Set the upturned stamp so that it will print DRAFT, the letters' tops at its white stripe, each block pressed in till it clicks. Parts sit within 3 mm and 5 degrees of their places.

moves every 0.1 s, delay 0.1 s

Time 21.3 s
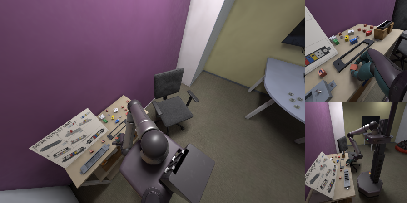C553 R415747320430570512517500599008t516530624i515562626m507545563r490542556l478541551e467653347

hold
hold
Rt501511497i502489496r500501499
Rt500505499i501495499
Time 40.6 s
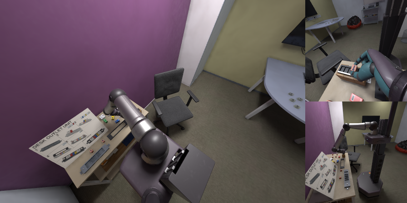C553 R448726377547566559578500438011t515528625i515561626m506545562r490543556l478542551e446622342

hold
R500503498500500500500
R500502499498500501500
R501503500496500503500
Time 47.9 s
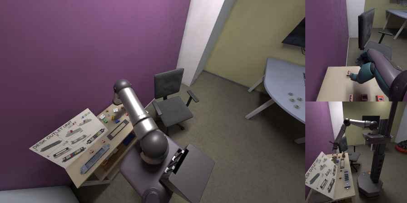C553 R426723424469584545582500557025t515519624i515575626m506543574r490540566l479539559e456608348

R494540521499484499500
R496539514499489500500
R499533507
R500524503
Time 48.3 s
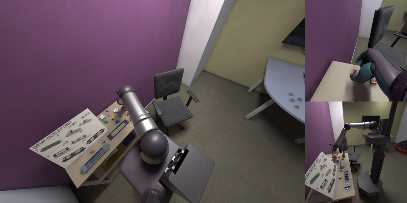C553 R423736431463585537570500571025t515519624i515575626m506543574r490540566l479539559e458621350

R501514500
hold
hold
hold
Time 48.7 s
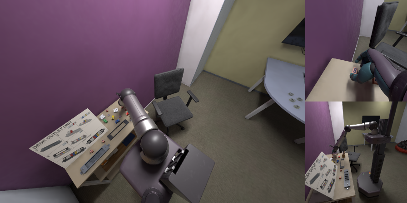C553 R423741431462585537570500572025t515519624i515575626m506543574r490540566l479539559e459628350

hold
R501504497500499500500t500505500i500494500
R502509495
R502513494t500505500i500494500
R501511496t500504500i500494500
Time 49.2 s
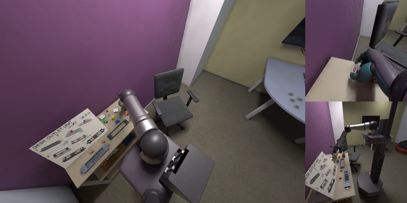C553 R424743431462585536569500572019t515523624i515570626m506543574r490540566l479539559e459629350

R501508497t500504500i500494500
R501505498t500504500i500494500
Rt500504500i501494500
Rt499500500i500498500
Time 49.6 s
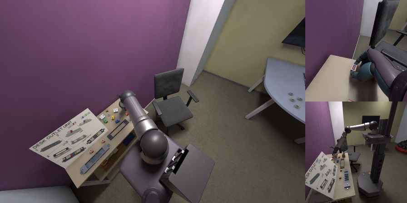C553 R424746430462585536569500572012t515527625i515564626m506543574r490540566l479539559e459632349

Rt500505499i501494498m500500499
Rt501510497i502489496m500500497r500500497l501501498
Rt501514496i502487495
Ri502488496m500500497r500500497l501500497
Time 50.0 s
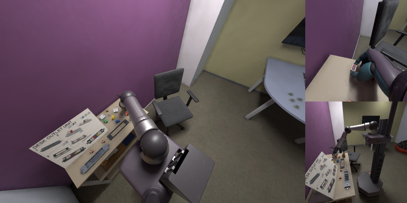C553 R424746430462585536569500572010t515528624i516562625m506544572r490540564l479539558e459632349

Ri501488496m500500497r500500497l501500498
Rm500500497l500500498
R500495500m500500497r500500497l500500498
R500488499
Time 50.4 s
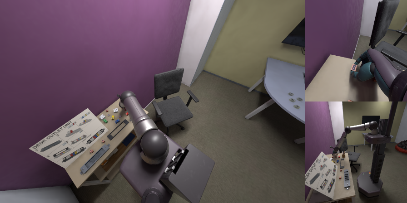C553 R424746430462585536569500572010t515528624i515562625m506544569r490540561l479540555e459632349

R501476499501499500500m500500497r500501497l500501498
R502464498501498500500
R504454497500496500500m500500497r500501498l500501498
R507448494500492500500
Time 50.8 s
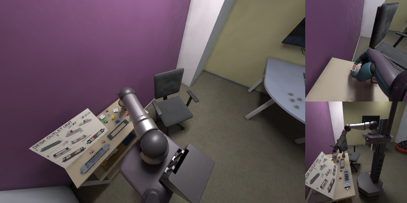C553 R424738430461585536568500573010t515528624i515562625m507544566r490541558l478540553e458626350

R511449490500487500500
R516456486500482500500m500501498r500501499l500501499
R520469481499477500500e539456510
R524482478499472500500e563473519
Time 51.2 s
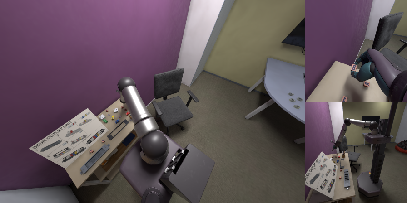C553 R427722427456585530556499583010t515528624i515562625m507544563r490542557l478541552e461606351

R525492476499468500500r499501499e581488523
R526496474500464501500
R527497472500462501500
R528498471500460501500
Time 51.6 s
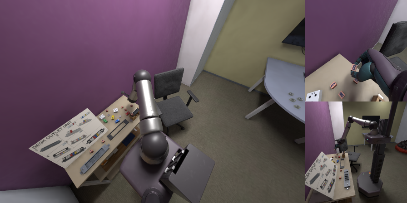C553 R435719418449585512523501597010t515528624i515562625m507545562r490543556l478542551e484598357

R528499470500459501500
R529499470500459501500
R530499472501460501500
R531497475502461501500e611596452
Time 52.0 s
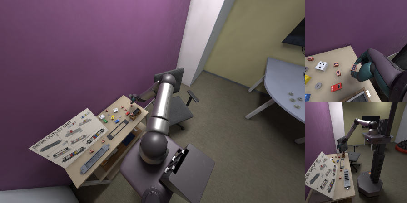C553 R443720406449585486477502597010t515528624i515562625m507545562r490543556l478542551e520606357

R531497478502463501500e583593448
R529496480502466501500e550577456
R524498480501470502500
R518500482500475501500
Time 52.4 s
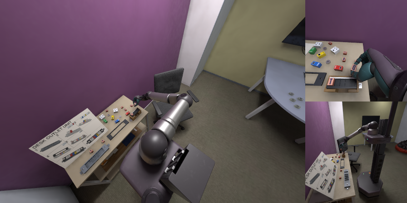C553 R452719398459585468440500580010t515528624i515562625m507545562r490543556l478542551e550634343

R513503485499480501500
R508507489499486500500
R505509493500491500500
R503509496
